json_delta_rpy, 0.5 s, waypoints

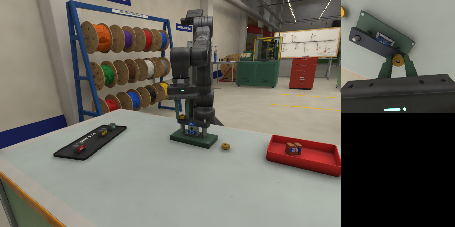R 525 -206 1016, -1 0 -100, -6 -100 0, 27. Base. Camera 1241 -298 1257, -95 6 -30, 8 100 -5

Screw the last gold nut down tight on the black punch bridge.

{"arm": {"position": {"x": 0.5, "y": 0.1, "z": 4.4}, "rotation": {"roll": -0.1, "pitch": -0.2, "yaw": 1.6}, "grip": 0.40}, "base": {"forward": 0.2, "left": 0.1, "turn_left": 0.0}}
